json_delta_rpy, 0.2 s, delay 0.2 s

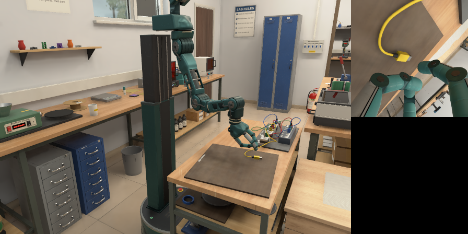R 563 -133 68, 62 16 -76, 74 19 64, 22, tips 0 11 134, 20 12 152, -20 12 152. Base. Camera 861 -1283 593, -52 80 -30, 84 54 -2

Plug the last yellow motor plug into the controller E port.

{"arm": {"position": {"x": 1.0, "y": 0.9, "z": -5.1}, "thumb": {"thumb_x": 0.0, "thumb_y": -0.2, "thumb_z": 1.0}}}
